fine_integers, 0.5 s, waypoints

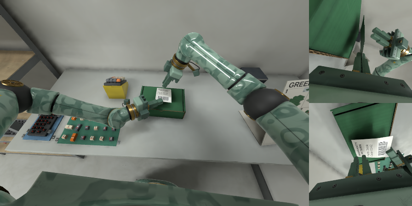R 564 0 143, -1 37 -93, -100 -1 0, 11. L 469 17 118, 56 -82 -11, 13 -4 99, 0. Base. Head 6 54. Camera 140 8 560, 58 6 -81, 11 -99 0
56354,-4,14340,-20259,20075,3909,1104,46852,1729,11807,15977,5642,3873,29,0,0,0,1054,9439

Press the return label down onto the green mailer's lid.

56154,1273,8684,-20236,20075,3887,1104,46898,1780,9624,16357,6054,3475,0,-3,14,-1,1051,9439
